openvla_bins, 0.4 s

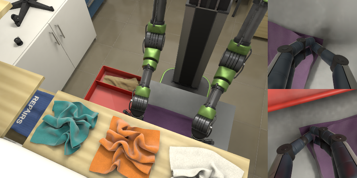R 28 201 1209, 14 31 94, 48 -85 21, 0, tips 0 -4 146, 12 4 148, -12 5 147. L 333 299 1128, 15 32 94, -23 93 -28, 0, tips 0 6 146, 12 -4 147, -12 -4 148. Base. Camera 1183, -8 -48 -88

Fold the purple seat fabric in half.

125 135 129 113 124 130 8 128 108 135 128 145 133 128 143 133 126 135 128 113 124 134 7 128 148 136 128 111 133 128 110 134 128 128 128
